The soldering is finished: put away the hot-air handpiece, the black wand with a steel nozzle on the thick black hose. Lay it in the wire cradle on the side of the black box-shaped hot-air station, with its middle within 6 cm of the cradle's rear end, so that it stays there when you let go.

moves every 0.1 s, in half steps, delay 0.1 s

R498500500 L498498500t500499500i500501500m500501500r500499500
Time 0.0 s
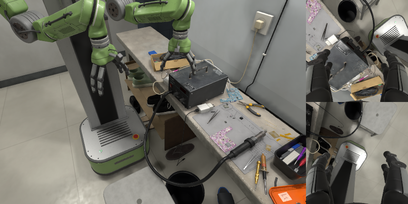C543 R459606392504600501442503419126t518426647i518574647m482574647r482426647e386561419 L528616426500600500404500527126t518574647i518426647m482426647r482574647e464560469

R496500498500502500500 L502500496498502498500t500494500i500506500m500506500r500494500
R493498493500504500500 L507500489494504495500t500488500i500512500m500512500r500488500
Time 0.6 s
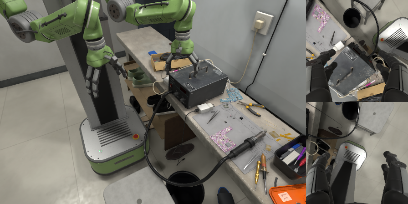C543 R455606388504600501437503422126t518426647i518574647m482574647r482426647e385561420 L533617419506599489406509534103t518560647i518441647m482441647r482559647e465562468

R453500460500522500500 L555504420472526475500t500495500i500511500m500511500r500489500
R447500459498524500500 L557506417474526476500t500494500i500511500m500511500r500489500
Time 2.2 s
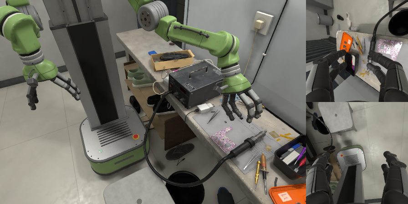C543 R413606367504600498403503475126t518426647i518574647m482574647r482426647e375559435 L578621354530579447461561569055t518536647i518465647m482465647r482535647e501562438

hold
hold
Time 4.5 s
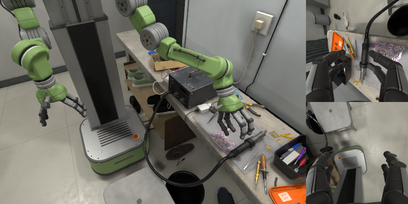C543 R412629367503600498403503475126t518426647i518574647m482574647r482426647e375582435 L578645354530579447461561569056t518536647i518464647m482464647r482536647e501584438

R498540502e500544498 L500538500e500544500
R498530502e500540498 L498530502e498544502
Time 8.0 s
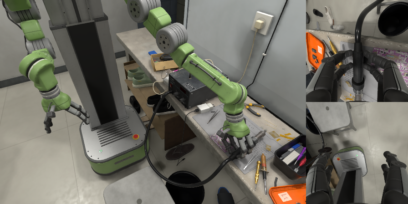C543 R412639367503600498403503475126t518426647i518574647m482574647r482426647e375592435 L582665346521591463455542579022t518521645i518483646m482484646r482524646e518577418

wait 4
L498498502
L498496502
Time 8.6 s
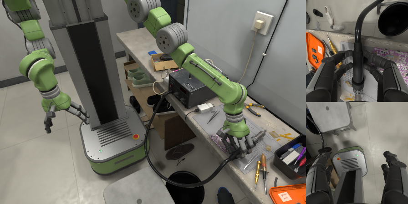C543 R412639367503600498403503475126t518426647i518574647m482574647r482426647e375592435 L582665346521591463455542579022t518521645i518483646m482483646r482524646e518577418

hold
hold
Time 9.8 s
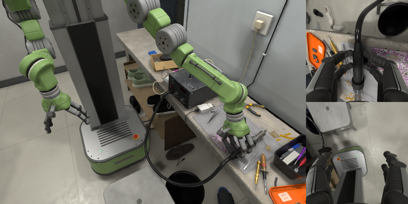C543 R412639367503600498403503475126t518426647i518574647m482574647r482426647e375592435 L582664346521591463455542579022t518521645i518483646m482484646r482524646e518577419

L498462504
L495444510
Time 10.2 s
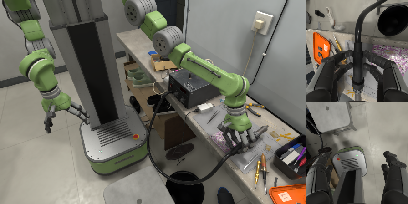C543 R412639367503600498403503475126t518426647i518574647m482574647r482426647e375592435 L582655348521590463455543579022t518521645i518483646m482484646r482524646e515581422

L468432573492504495500
L463438585490504495500
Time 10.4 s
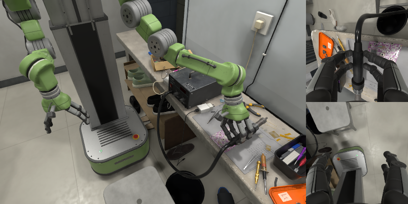C543 R412639367503600498403503475126t518426647i518574647m482574647r482426647e375592435 L579648354522589460457545578022t518521645i518483646m482484646r482524646e509586429

L460444593490506495500
L460446591490508495500
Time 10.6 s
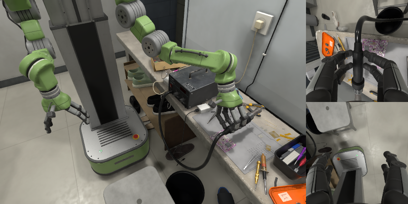C543 R412639367503600498403503475126t518426647i518574647m482574647r482426647e375592435 L575642364523587457460549577022t518521645i518483646m482484646r482524646e502590437

L460448591490506495500
L462448591490506495500
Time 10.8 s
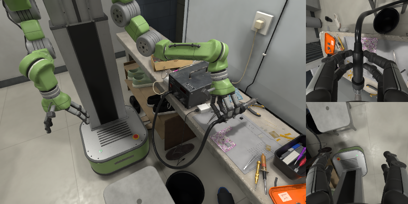C543 R412639367503600498403503475126t518426647i518574647m482574647r482426647e375592435 L571636373524585453463553576022t518521645i518483646m482484646r482524646e496593446

L460450593492506495500
L458452595492506495500
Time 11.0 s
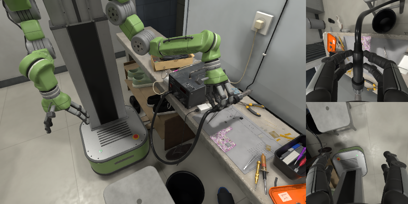C543 R412639367503600498403503475126t518426647i518574647m482574647r482426647e375592435 L566630383524583449465556575022t518521645i518483646m482484646r482524646e489595452

L453460596494506495500
L452468596494504497500
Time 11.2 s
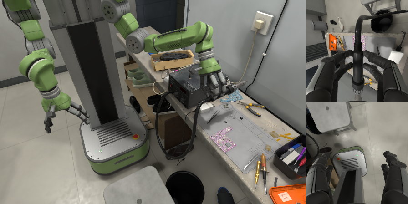C543 R412639367503600498403503475126t518426647i518574647m482574647r482426647e375592435 L562626393525581446468559574022t518521645i518483646m482484646r482524646e482596458

L448476596e429502532
L446482596498502500500
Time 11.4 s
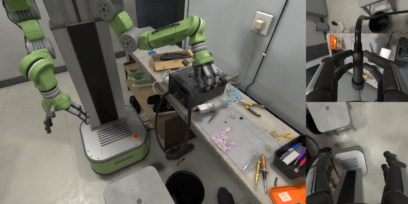C543 R412639367503600498403503475126t518426647i518574647m482574647r482426647e375592435 L557622403525579445469561573022t518521645i518483646m482484646r482524646e474595463

L444490595
L444494595
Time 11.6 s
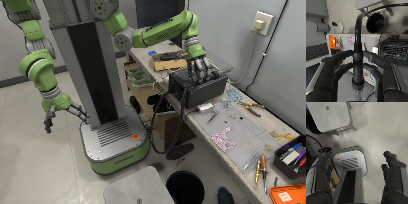C543 R412639367503600498403503475126t518426647i518574647m482574647r482426647e375593435 L551621413525579444470561573022t518521645i518483646m482484646r482524646e466596465

L442498595
L440498591504498502500
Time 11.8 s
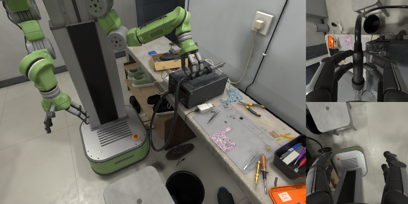C543 R412639367503600498403503475126t518426647i518574647m482574647r482426647e375593435 L544620423525579444470561573022t518521645i518483646m482484646r482524646e458594465

L436500585506496505500
L435504579508494505500
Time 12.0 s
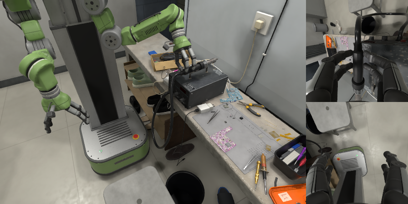C543 R412639367503600498403503475126t518426647i518574647m482574647r482426647e375593435 L538620432525580445468560573022t518521645i518483646m482484646r482524646e450592463

L435506573511492507500
L434506569513490509500
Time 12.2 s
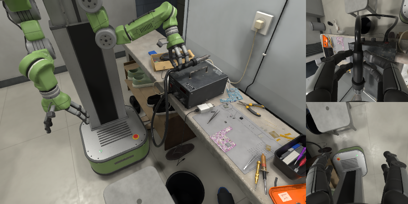C543 R412639367503600498403503475126t518426647i518574647m482574647r482426647e375593435 L531620441525582448466558574022t518521645i518483646m482484646r482524646e444589458

L432508564513490509500
L432510562513490509500
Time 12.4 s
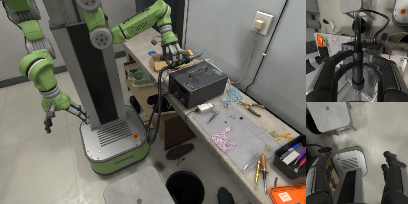C543 R412639367503600498403503475126t518426647i518574647m482574647r482426647e375593435 L524621448525585453461553575022t518521645i518483646m482484646r482524646e439586453

L435514561515488509500
L439520553515488511500
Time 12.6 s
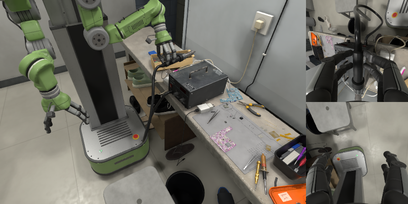C543 R412639367503600498403503475126t518426647i518574647m482574647r482426647e375593435 L517622454524587458456549576022t518521645i518483646m482484646r482524646e437583445

L455534534513488509500
L473544516511490507500
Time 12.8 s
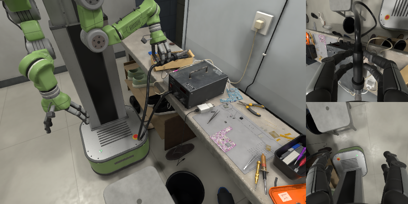C543 R412639367503600498403503475126t518426647i518574647m482574647r482426647e375593435 L511625459523590463451543576022t518521645i518483646m482484646r482524646e437583438

L488540505510492505500
L494528501508494503500
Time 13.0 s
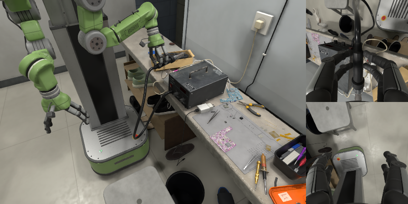C543 R412639367503600498403503475126t518426647i518574647m482574647r482426647e375593435 L509630460522592467447540575022t518521645i518483646m482484646r482524646e435583435

hold
hold
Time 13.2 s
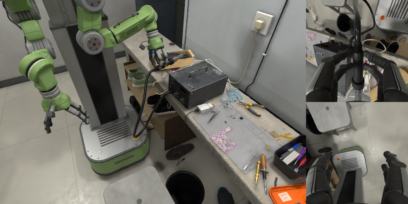C543 R412639367503600498403503475126t518426647i518574647m482574647r482426647e375593435 L508633460522593470446537575022t518521645i518483646m482484646r482524646e432584436

L500500500
L500500500e504528502
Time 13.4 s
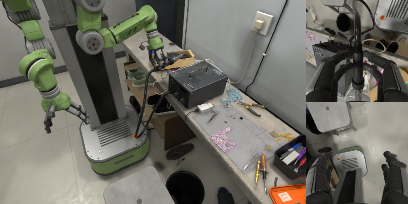C543 R412639367503600498403503475126t518426647i518574647m482574647r482426647e375593435 L508633461522593470446537575022t518521645i518483646m482484646r482524646e432584436

Le506528503
hold
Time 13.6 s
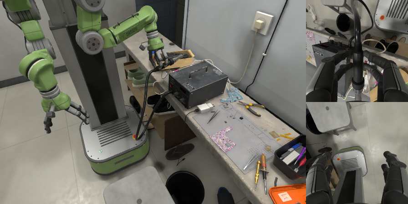C543 R412639367503600498403503475126t518426647i518574647m482574647r482426647e375593435 L508633460522593470446537575022t518521645i518483646m482484646r482524646e432584436

hold
Lt500470486i500544470m500543472r500455473
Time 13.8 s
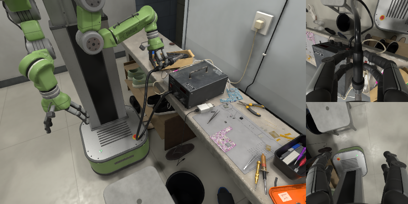C543 R412639367503600498403503475126t518426647i518574647m482574647r482426647e375593435 L508633460522593470446537575022t518521645i518483646m482484646r482524646e432584436

hold
hold
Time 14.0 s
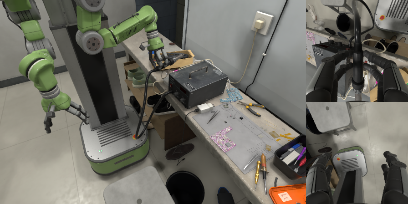C543 R412639367503600498403503475126t518426647i518574647m482574647r482426647e375593435 L508633460522593470446537575022t518521645i518483646m482484646r482524646e432584436

hold
hold
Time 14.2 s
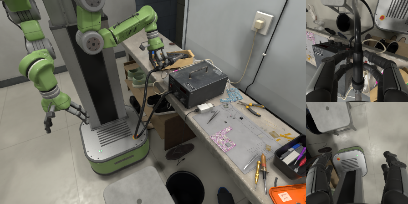C543 R412639367503600498403503475126t518426647i518574647m482574647r482426647e375593435 L508633460522593470446537575022t518521645i518483646m482484646r482524646e432584436

hold
hold
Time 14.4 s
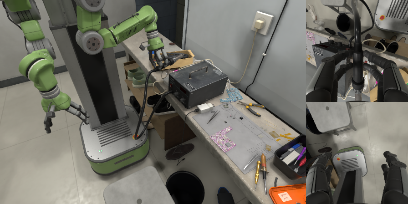C543 R412639367503600498403503475126t518426647i518574647m482574647r482426647e375593435 L508633460522593470446537575022t518521645i518483646m482484646r482524646e432584436

hold
hold
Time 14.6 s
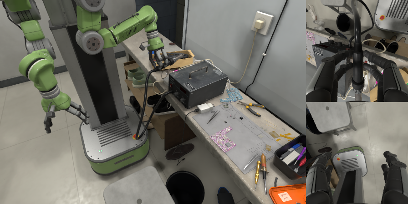C543 R412639367503600498403503475126t518426647i518574647m482574647r482426647e375593435 L508633460522593470446537575022t518521645i518483646m482484646r482524646e432584436

hold
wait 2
L500504502502500498500
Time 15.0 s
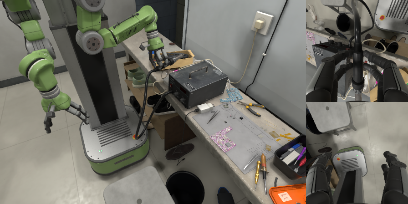C543 R412639367503600498403503475126t518426647i518574647m482574647r482426647e375593435 L508633460522593470446537575022t518521645i518483646m482484646r482524646e432584436

L500512502
L498522502504498496500
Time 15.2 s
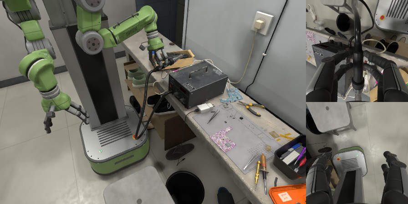C543 R412639367503600498403503475126t518426647i518574647m482574647r482426647e375593435 L508633460523593470446537575022t518521645i518483646m482484646r482524646e431584436

L498528502506498495500
L500528500507498493500
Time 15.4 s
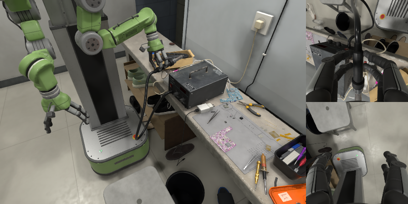C543 R412639367503600498403503475126t518426647i518574647m482574647r482426647e375593435 L508636461524593471446537575022t518521645i518483646m482484646r482524646e430584435

L500524500505496492500
L498520502505496494500
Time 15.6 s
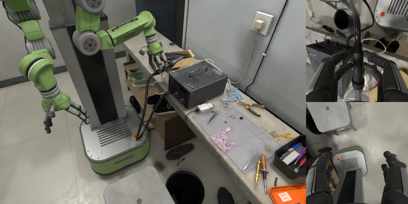C543 R412639367503600498403503475126t518426647i518574647m482574647r482426647e375593435 L508639460526593474446537576022t518521645i518483646m482484646r482524646e428584434

L498514502504498496500
L500506502504500496500
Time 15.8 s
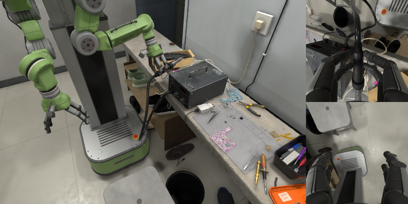C543 R412639367503600498403503475126t518426647i518574647m482574647r482426647e375593435 L508641460529593475445537575022t518521645i518483646m482484646r482524646e426583433

L500500502
Le500518498
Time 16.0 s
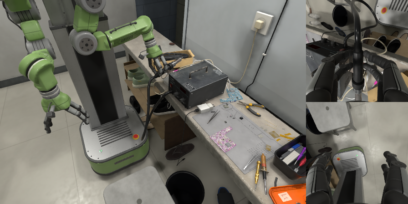C543 R412639367503600498403503475126t518426647i518574647m482574647r482426647e375593435 L508642461530592477446537576022t518521645i518483646m482484646r482524646e425583433

Le502520500
Le502516500
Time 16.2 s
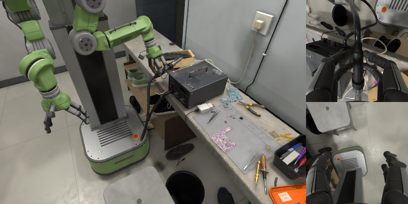C543 R412639367503600498403503475126t518426647i518574647m482574647r482426647e375593435 L508642461530592477446537576022t518521645i518483646m482484646r482524646e425583433

Le502514500
Le502514500
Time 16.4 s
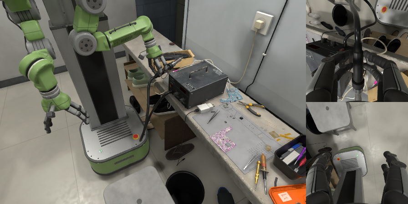C543 R412639367503600498403503475126t518426647i518574647m482574647r482426647e375593435 L508642461530592477446537576022t518521645i518483646m482484646r482524646e425583433

hold
L500500500500500500500t500478491i500534482m500532483r500466484
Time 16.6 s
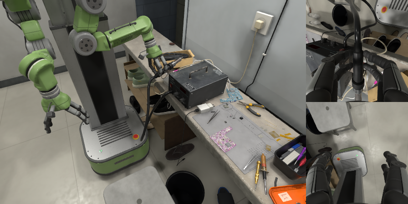C543 R412639367503600498403503475126t518426647i518574647m482574647r482426647e375593435 L508642461530592477446537576022t518521645i518483646m482484646r482524646e425583433

Lt500493498i500511496m500510496r500489497
Lt500501500i500499500m500499500r500501500
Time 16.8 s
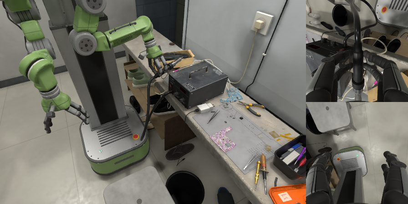C543 R412639367503600498403503475126t518426647i518574647m482574647r482426647e375593435 L508643460530592477446537576022t518521645i518483646m482484646r482524646e425583433

L500498502t500501500i500499500m500499500r500501500
Lt500502500i500498500m500498500r500501500
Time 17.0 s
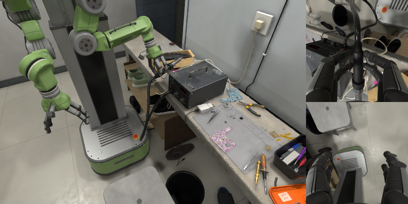C543 R412639367503600498403503475126t518426647i518574647m482574647r482426647e375593435 L508643460530592477446537575024t519523646i518482646m482483646r482525646e425583433

Lt500503500i500497500m500498500r500502500
Lt500507500i500491500m500492500r500506500
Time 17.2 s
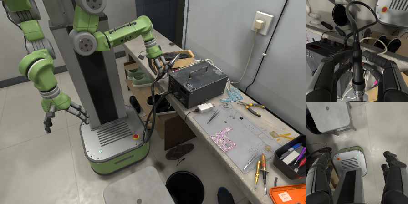C543 R412639367503600498403503475126t518426647i518574647m482574647r482426647e375593435 L508642460530592477446537576025t519523646i518482646m482481646r482525646e425583433

Lt500511500i500485500m500484499r500510500
Lt500508501m500485500r500508500
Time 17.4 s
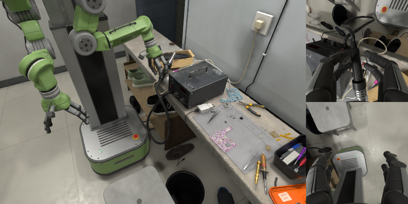C543 R412639367503600498403503475126t518426647i518574647m482574647r482426647e375593435 L508642460530592477446537576030t519525646i518479646m482479646r482527646e425583433

Lm500491500r500504500
hold
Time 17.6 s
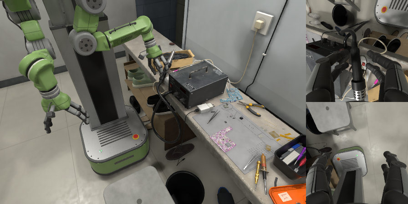C543 R412639367503600498403503475126t518426647i518574647m482574647r482426647e375593435 L508642461530592477446537576047t519533646i518470646m482468646r482533646e425583433

Lm500501500
L500498502
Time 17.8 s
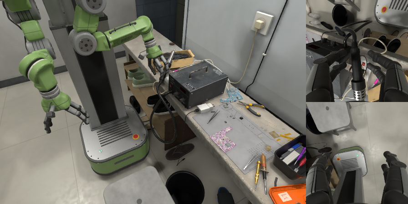C543 R412639367503600498403503475126t518426647i518574647m482574647r482426647e375593435 L508642461530592477446537576051t519533647i518467646m482465646r482534646e425583433

L500492502500502502500
L500482502498502504500
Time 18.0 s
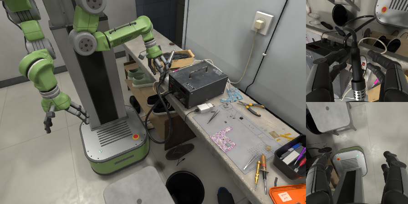C543 R412639367503600498403503475126t518426647i518574647m482574647r482426647e375593435 L508642461530592477446537576051t519533647i518466646m482466646r482534646e425583433

L500466504495504506500e522514500
L499452508495506508500e530518503
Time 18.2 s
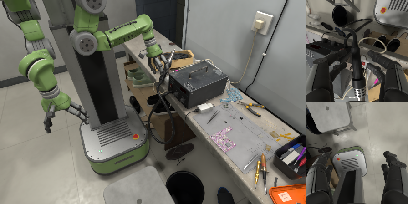C543 R412639367503600498403503475126t518426647i518574647m482574647r482426647e375593435 L508640461529593476446536576051t519533647i518466646m482466646r482534646e426583433

L499442508495508510500e535516511
L506438503493510507500
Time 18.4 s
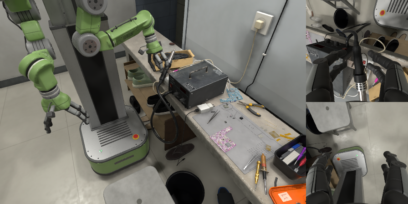C543 R412639367504600498403503475126t518426647i518574647m482574647r482426647e375593435 L507636461526593474447536576051t519533647i518466646m482466646r482534646e429585433

L526446482488514503500
L545460464484518499500e524520566
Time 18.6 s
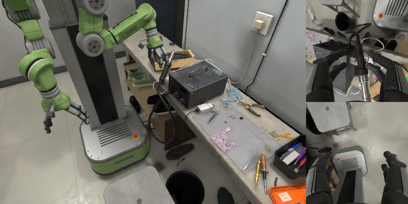C543 R412639367503600498403503475126t518426647i518574647m482574647r482426647e375592435 L508629462523593471448536577051t519533647i518466646m482466646r482534646e433586435

L556470453484518495500
L556478451485516493500
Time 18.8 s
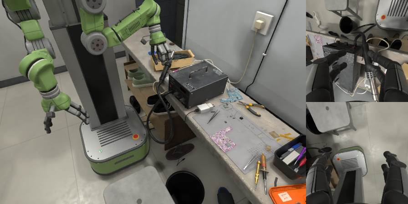C543 R412639367503600498403503475126t518426647i518574647m482574647r482426647e375592435 L512624458521591465453541579051t519533647i518466646m482466646r482534646e435588443

L550484454485514493500
L541488463487512493500
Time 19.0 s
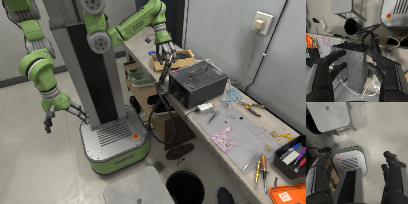C543 R412639367503600498403503475126t518426647i518574647m482574647r482426647e375592435 L518622452521589459459546579051t519533647i518466646m482466646r482534646e438590450

L526492476490508495500t500501500
L515494487494504495500
